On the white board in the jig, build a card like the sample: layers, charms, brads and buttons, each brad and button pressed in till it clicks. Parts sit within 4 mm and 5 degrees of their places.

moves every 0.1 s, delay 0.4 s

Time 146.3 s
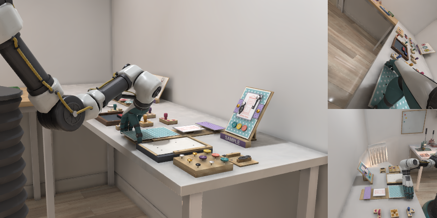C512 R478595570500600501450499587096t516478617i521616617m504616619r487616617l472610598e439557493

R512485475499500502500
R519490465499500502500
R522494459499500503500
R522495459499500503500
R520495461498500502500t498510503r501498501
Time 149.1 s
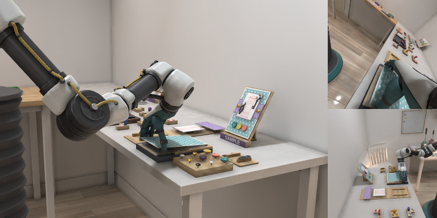C512 R499591533494600499450499587096t514478618i521616618m504615621r488616617l472607600e462551458

hold
R499498500
hold
hold
Rt497505502i500496502m500498501r500499500
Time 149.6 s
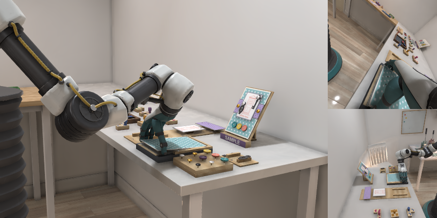C512 R499592534495600499449498586096t514478617i521617618m504615621r488616617l472607600e461552458

Rt500499500i500500501m500500501r500500501
Rt501498499i500502499m500502499r500502499l500502498
Rt502496498i500504497m500504497r500504497l500504497
Rt500496497i500504496m500505496r500505496l500505496
Rt497497498
Rt499499498i500501499m500503497r500503497l500507494
hold
R499494500500500499500r500501499
R499487500501500498500
R498482499503500496500
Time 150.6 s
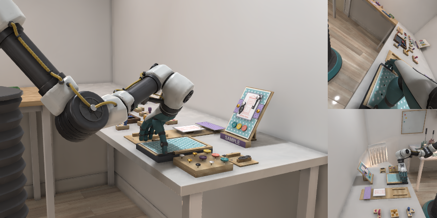C512 R499592534495600499449498586096t514472615i521621614m504621617r487621613l472612596e461552458

R497481498505500492500
R496482498506500491500
R497484499506500491500
R498487500505500492500
R498489500504500493500
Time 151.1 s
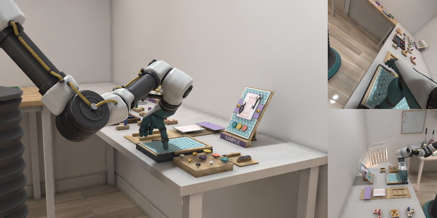C512 R499587534499600502449498586096t513473614i521621615m504622616r487622612l472618592e462550453

R498491500503500495500
R498494499502500497500
R499495500502500498500
hold
hold
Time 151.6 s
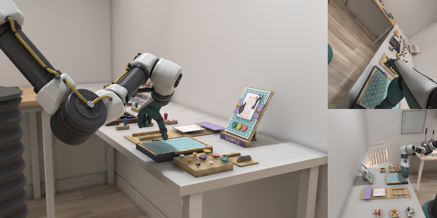C512 R499580533514598511449497586096t513473614i521621615m504622616r487622612l472618592e463549444

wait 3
Rt502500500i500499500m500499500
Rt502503503i501496504m500497502r500491503l500499501
Rt503507505i502491507m501493505r500458505l501482511
Rt502512508i502487509m502488508r501425480l504442510
Rt502512506i502488506m502488507r502432456l507425482
Rt501508504m501491505r501462456l506444457
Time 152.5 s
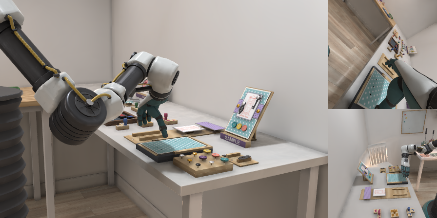C512 R499579533516598514449496586096t514473614i521620615m504621616r487622612l472618592e463548443

Rt498504502r500491473
Rr501499490
Rr501500495l501500498
Rl501500498 B502501499
Rr500500498 B508503496
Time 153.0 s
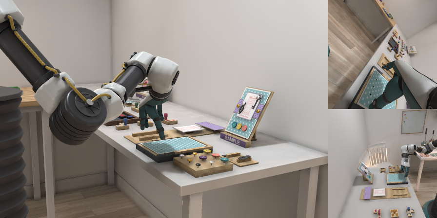C512 R499579533516598514449496586096t517487623i524603625m506607625r489541574l478539571e463548443

Rr500500499 B517506491
B526509486
B533512483
B539514480
B544515477
